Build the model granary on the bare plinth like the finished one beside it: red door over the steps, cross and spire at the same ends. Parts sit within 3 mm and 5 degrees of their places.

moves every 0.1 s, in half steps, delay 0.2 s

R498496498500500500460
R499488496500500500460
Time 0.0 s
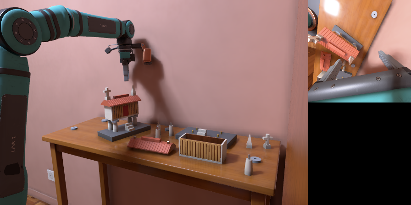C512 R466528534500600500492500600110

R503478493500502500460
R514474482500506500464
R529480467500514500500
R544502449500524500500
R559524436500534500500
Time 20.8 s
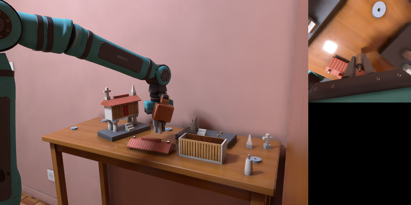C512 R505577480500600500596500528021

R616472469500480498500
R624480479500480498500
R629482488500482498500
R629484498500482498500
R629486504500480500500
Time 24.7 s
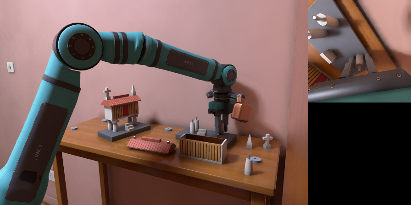C512 R567579477500600500582500557032

R497414483500502500500
R499434463500506500500
R499458431500518500500
R498476402500532500506
R498488384500542500500
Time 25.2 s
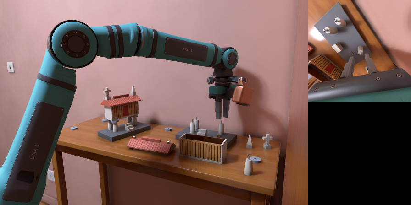C512 R567564474500600500584500555032

R497494377500546500500
R497500375500548500500
R497502375500548500500
R497504375498550500500
R497504375498548500500
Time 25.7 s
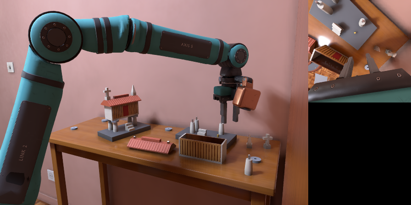C512 R567562450500600501596500526038

R497506375498548500500
R497506375500548500500
R497508377500546500500
R498512384498542500500
R498514404498528500500
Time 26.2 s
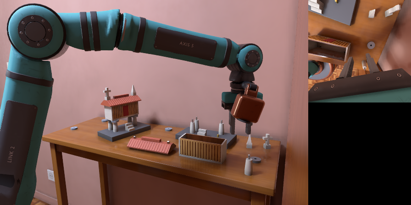C512 R566564423500600501600500490038

R497516428498516500500
R498514459
R497512481
R497510493
hold
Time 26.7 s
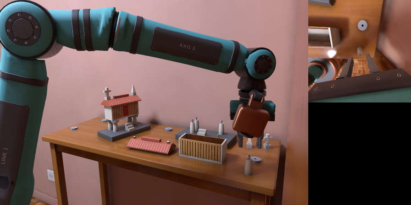C512 R566567406500600500596500474038

hold
R500498500500500500500
hold
hold
hold
R498512502
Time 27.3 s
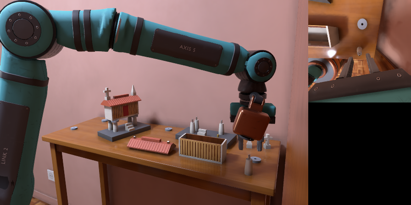C512 R566569406500600500596500474038

R498530502
R498556502
R498572500
R498570500
R498556500
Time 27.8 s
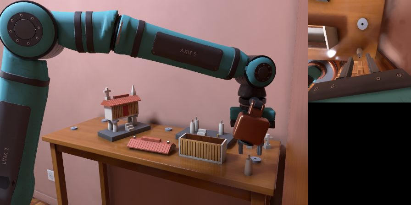C512 R566573406500600500596500474038

R498536500
R498522500
hold
R498504500
R498500500
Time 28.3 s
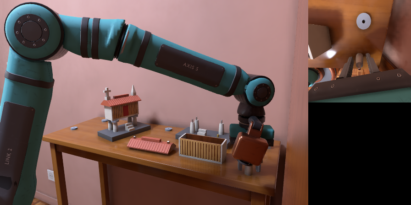C512 R566585406500600500596500474038

R498500500500500500462
R498498500
hold
hold
hold
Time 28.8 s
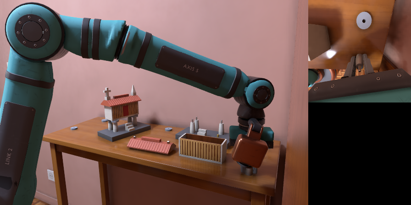C512 R566586406500600500596500474021

hold
R498482500
R498464502
R497438506
R497422514
R497418526
R495424538
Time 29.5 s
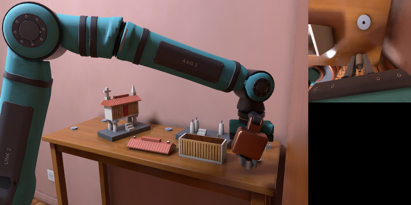C512 R566580406500600500596500474020

R494438552
R492450562
R492466576
R490478588
R491492602
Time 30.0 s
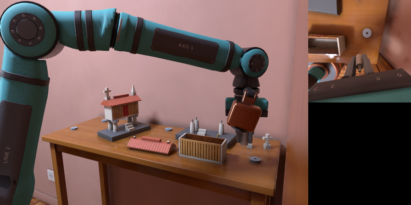C512 R565566416500600500596500474020

R489504610
R488514620
R487518624
R488518626
R489520624
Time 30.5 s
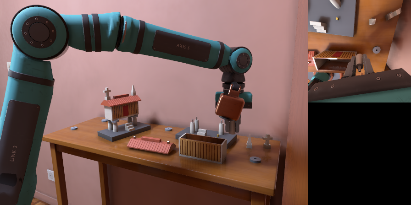C512 R563566439500600500596500474020

R488524616
R488528606
R491526578
R495524550
R496520522
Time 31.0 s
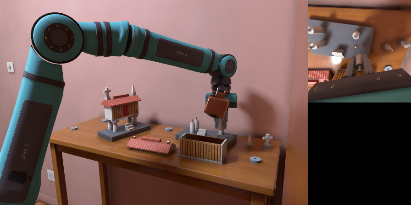C512 R561571464500600500596500474020

R497514507
R498506500
R498502498
hold
hold
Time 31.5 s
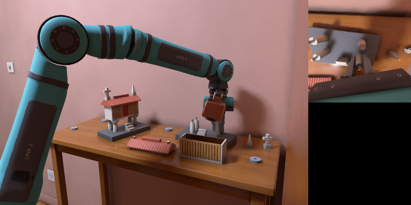C512 R561575469500600500596500474020

R498498498
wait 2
R500502498
R500506498
R500512498
R498514498
R498516498
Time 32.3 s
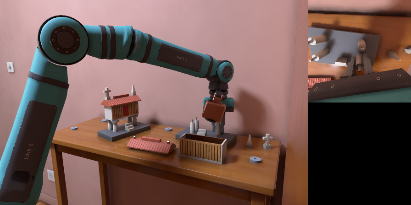C512 R561576469500600500596500474020

R498516498
R498512498
R498506500
R498502500
hold
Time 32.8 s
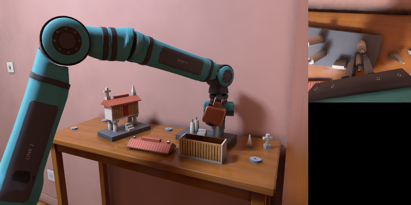C512 R561580469500600500596500474020

hold
R498500498500500500511
hold
hold
hold
hold
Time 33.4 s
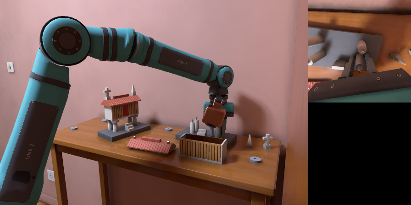C512 R561581469500600500596500474031

hold
R498480498
R498460498
R498430498
R498412498
R502416488
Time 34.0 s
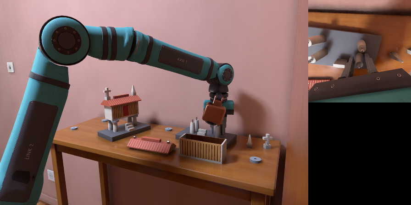C512 R561577469500600500596500474031

R509438473
R523472443
R534500417500500500519
R544520394
R546532385
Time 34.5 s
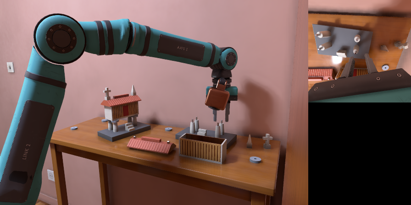C512 R563565463500600500597500474031

R547540383
R546544385
R545544390
R542546398
R531540420
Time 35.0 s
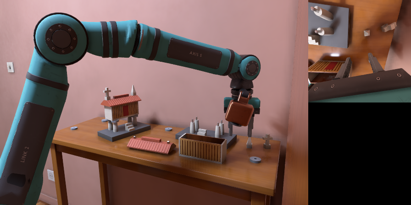C512 R574572440500600500597500474050

R521534445
R510522469
R505514487
R501508494
hold
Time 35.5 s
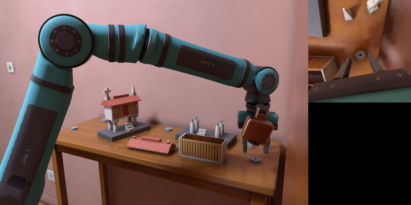C512 R579581426500600500597500474050

R498500500
hold
R498498500
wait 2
R498506500
R498516500
R498522500
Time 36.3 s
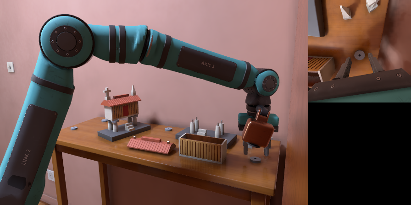C512 R580582426500600500596500474050

R498522500
R498516500
R498510500
R498504500
R498502500
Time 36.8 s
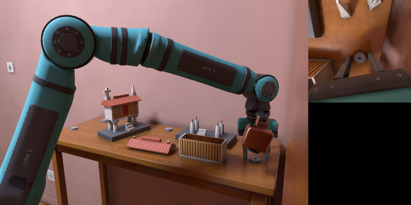C512 R580586426500600500596500474050

R498500500500500500479
hold
hold
hold
hold
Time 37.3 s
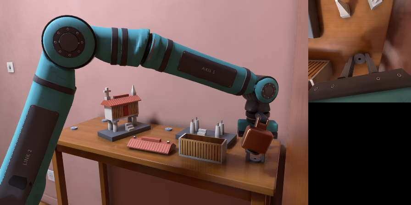C512 R580587426500600500596500474033

R498496498500500500494
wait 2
R498484502
R497470506
R487452526
R477442548
R465436575
R458436592
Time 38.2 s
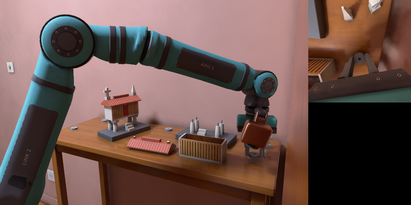C512 R579582428500600500596500474033

R455438599502500500500
R454444603
R452446605
R452448605
R454454601
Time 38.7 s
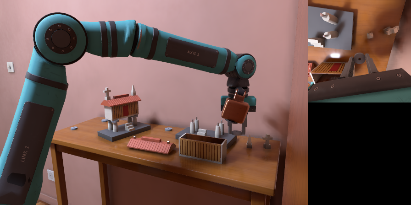C512 R570570448500600500596500474033

R459464590
R469482567
R480496543
R488508518
R495510505
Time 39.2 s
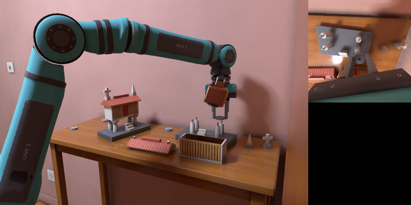C512 R562562467500600500596500474033

R498508500
hold
hold
hold
hold
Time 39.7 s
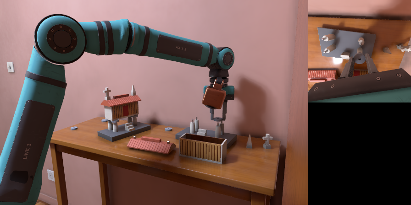C512 R561564469500600500596501474033

R498502498
R500508498
R500516498
R498520498
R498520498
R496518497
R498512498
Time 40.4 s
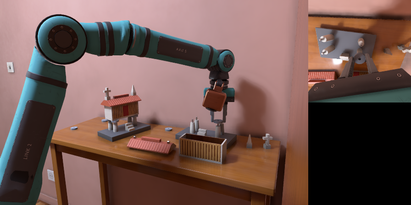C512 R561567469500600500596500474033

R498508498
hold
hold
R498498498500500500511
hold
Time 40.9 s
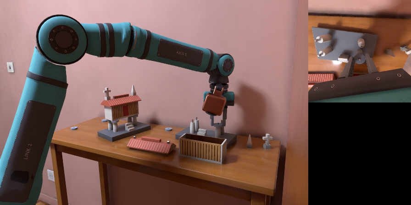C512 R561570469500600500596500474033

hold
hold
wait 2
R498482498
R496466497
R483454495
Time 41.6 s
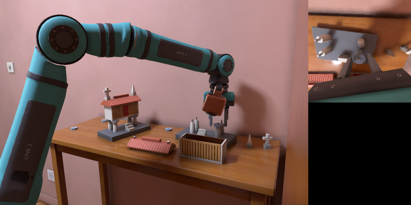C512 R561570469500600500596500474044

R463456491
R428466484500498500500
R400478479500496500506
R379488473500494500500
R369498471500492500500
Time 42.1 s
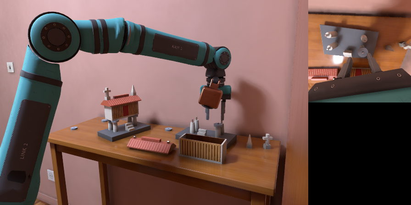C512 R556563468500600500597500474044

R367504471500490500500
R367506473500490500500
R367506473500490500500
R367506473500490500500
R367506471500488500500
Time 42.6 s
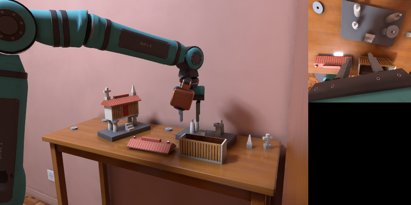C512 R529563462500600500598500480050

R367506471500488502500
R367506471500488502500
R369506471500490502500
R369506473500490500500
R370506475500490500500
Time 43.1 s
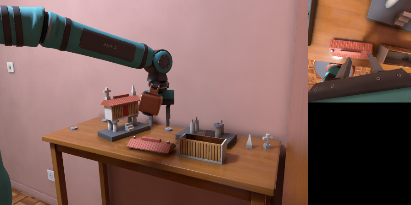C512 R501565457500600500599500488050

R373506480500490500500
R379506485500490502500
R383506494502490502500
R385508503502490502500
R390508512502490502500
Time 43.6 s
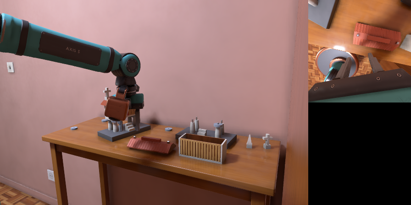C512 R473567452501600500600499495050

R393508518500490502500
R399508528500492500500
R402508536500492500500
R406506545500492500500
R410506554502490502500
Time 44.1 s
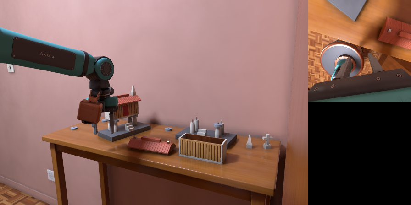C512 R450569454500600500600500502050

R415508563502490502500
R419510572502490502500
R424510581500492502500
R428510588500492502500
R433508597500490502500
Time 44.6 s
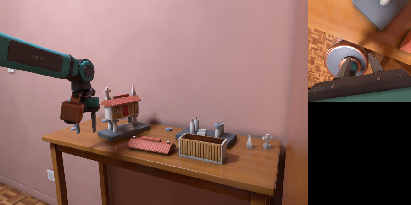C512 R431571465501600500600499509050

R435510606502490500500
R440510615502490500500
R440510621502490500500
R442510623502488502500
R442510625502488502500
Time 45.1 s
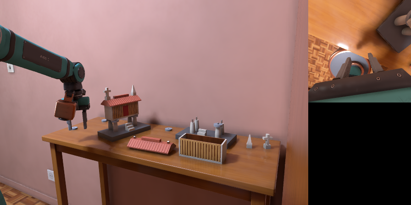C512 R417573485501600500599499515050

R442510625502490502500
R442512623502492500500
R445516620502492500500
R449518610
R459518588
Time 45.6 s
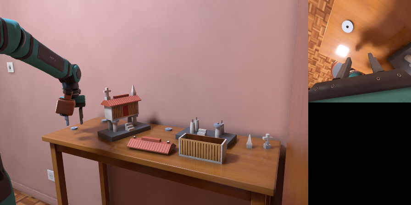C512 R405576512500600500597500523050

R470518562
R484514532
R492512513
R497508504
R498506500500500500500
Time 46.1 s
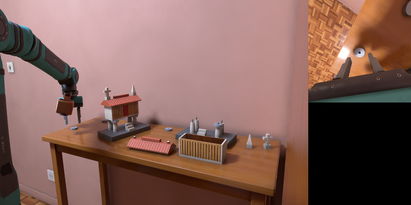C512 R397580529500600500597500525050

hold
hold
hold
R500506500
R500516502
R502522502
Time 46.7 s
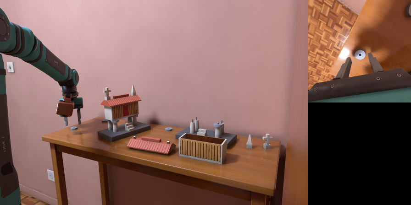C512 R396582530500600500597500525050

R500522502
R500516500
R498510500
R498504498
R498502498
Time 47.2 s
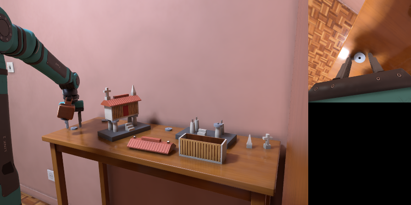C512 R397586530500600500597500525050

hold
R498498498500500500479
hold
hold
hold
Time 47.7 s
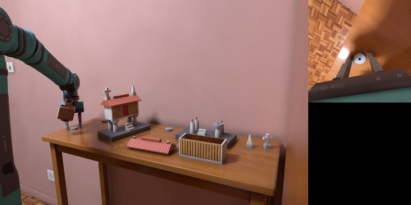C512 R397587530500600500597500525044

hold
R498498500500500500495
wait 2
R500482498
R501462496
R502434490
R503416482
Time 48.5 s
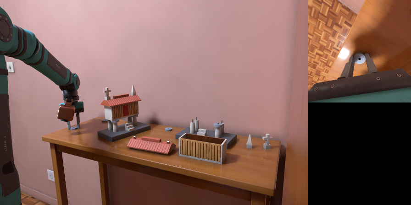C512 R397587530500600500597500525033

R506410471
R510416459500502500500
R514428446
R521440435
R525452419500502500500
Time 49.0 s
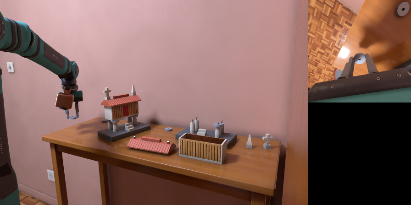C512 R398571526500600500597500525033

R528462408500504498500
R532474396
R535482393500504498500
R540490398498504500500
R546494407
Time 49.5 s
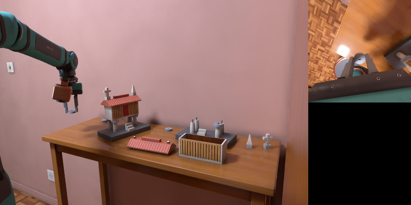C512 R404561510500600501597500523033

R556494419498504500500
R565494427
R577494437500504500500
R586494445
R598494455500504498500
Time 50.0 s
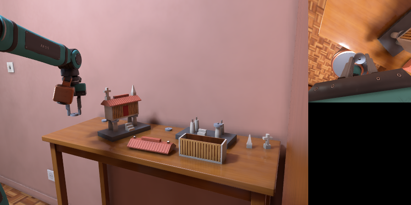C512 R415560490499600500598501520033

R607492463
R615492473498504498500
R622492480498504498500
R629494488498506498500
R633494495
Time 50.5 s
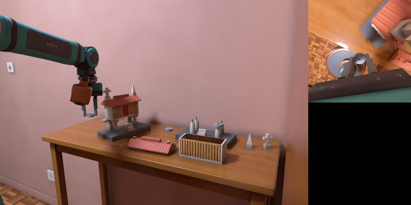C512 R436559481499600501598501518033

R636494499500504498500
R637492506500504498500
R637492508
R637494510498504498500
R637494510498504498500
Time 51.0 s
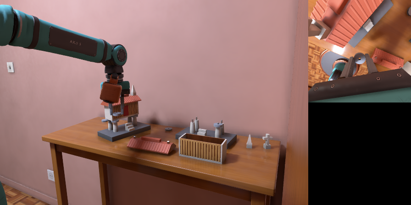C512 R464557479499600501599501515033

R637494510500506498500
R637492510500506498500
R637492510
R637492510500504498500
R637494510500504498500
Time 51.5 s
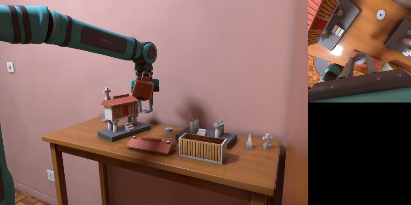C512 R493557481499600500599501512033

R637498508500504498500
R633504507500504498500
R621512507
R605522506
R573530504
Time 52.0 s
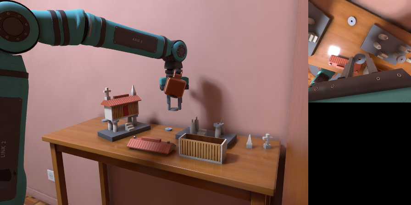C512 R522556484499600500600501509033

R545534500
R518528499
R504518499
R498510498
R498506500
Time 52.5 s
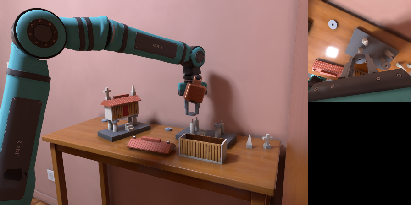C512 R538563485500600500600500509033

hold
hold
hold
hold
R498502498
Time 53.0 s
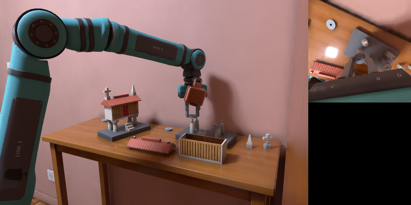C512 R538564485500600500600500509033

R500508498
R500514500
R500518500
R498518500
R498518498
R498512498
